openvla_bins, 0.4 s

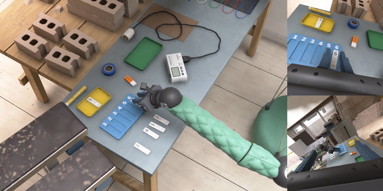R 146 -419 1604, -63 69 -35, -72 -33 61, 110. L -26 10 1627, -61 -1 79, 58 -69 44, 27. Camera 1424, -3 -55 -83

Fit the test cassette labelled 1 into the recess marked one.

128 128 128 128 128 128 255 173 171 94 134 115 126 73
